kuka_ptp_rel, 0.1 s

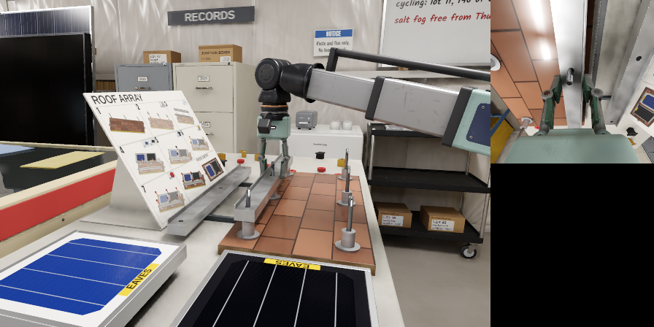R joints -87 101 114 115 0 -102 68, 84 674 956, 0 0 -100, -33 94 0, 36. Torso joints 557. Base. Camera -613 271 1157, 80 56 -22, 57 -82 0

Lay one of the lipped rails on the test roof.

PTP_REL {A1 0.01, A2 -0.06, A3 0.0, A4 0.0, A5 0.00, A6 0.06, A7 -0.01}
GRIP(25.7)
